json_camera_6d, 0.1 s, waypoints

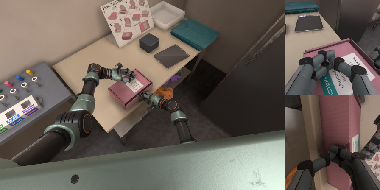R 3 10 807, -68 -23 70, -34 -75 -57, 0, tips 0 -1 143, 12 1 145, -12 1 145. L -58 -116 807, 83 1 56, 31 83 -47, 0, tips 0 -1 143, 12 -3 146, -12 5 143. Base. Camera 747, 0 -49 -87
{"right": {"position": [0.003, 0.010, 0.807], "rotation": [-0.653, 0.624, -0.430, -0.338, -0.748, -0.572], "gripper": 0.000, "thumb": [0.000, -0.001, 0.143], "index": [0.012, 0.001, 0.145], "middle": [-0.012, 0.001, 0.145]}, "left": {"position": [-0.058, -0.116, 0.807], "rotation": [0.469, -0.559, -0.684, 0.307, 0.829, -0.467], "gripper": 0.000, "thumb": [0.000, -0.001, 0.143], "index": [0.012, -0.003, 0.146], "middle": [-0.012, 0.005, 0.143]}, "base": [0.000, 0.000, 0.000]}

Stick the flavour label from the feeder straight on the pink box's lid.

{"right": {"position": [0.004, 0.011, 0.807], "rotation": [-0.653, 0.624, -0.430, -0.337, -0.747, -0.573], "gripper": 0.000, "thumb": [0.000, 0.018, 0.131], "index": [0.012, -0.015, 0.136], "middle": [-0.012, -0.014, 0.137]}, "left": {"position": [-0.068, -0.131, 0.821], "rotation": [0.478, -0.551, -0.684, 0.307, 0.834, -0.458], "gripper": 0.000, "thumb": [0.000, 0.000, 0.143], "index": [0.012, 0.000, 0.145], "middle": [-0.012, 0.001, 0.145]}, "base": [0.000, 0.000, 0.000]}
